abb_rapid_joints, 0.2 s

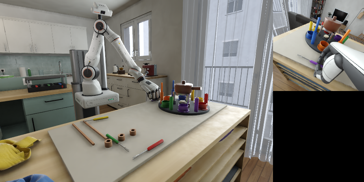R joints -53 13 136 -118 20 155, 400 400 12, -3 29 -96, 99 12 0, 0, tips 24 51 154, 26 76 157, 9 62 97, -14 57 87, -30 56 78. Torso joints 511. Base. Camera 1200 -330 315, -81 55 -20, 57 82 -3
MoveAbsJ [-52.9,12.8,136.3,-117.7,19.8,155.1], vmax, fine, tool0;
g_MoveTo 0.0;
Set_thumb [24.3,51.3,154.4];
Set_index [26.3,75.9,156.6];
Set_middle [9.0,61.5,97.5];
Set_ring [-13.7,56.6,86.8];
Set_little [-29.8,56.2,78.3];
Set_torso [511.1];
Set_base [0.0,0.0,0.0];

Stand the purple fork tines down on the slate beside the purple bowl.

MoveAbsJ [-52.9,11.4,136.3,-113.2,19.2,150.7], vmax, fine, tool0;
Set_thumb [24.5,54.3,153.4];
Set_index [26.6,73.0,155.6];
Set_middle [9.0,62.5,93.5];
Set_ring [-13.8,57.7,84.3];
Set_little [-29.8,57.2,75.3];
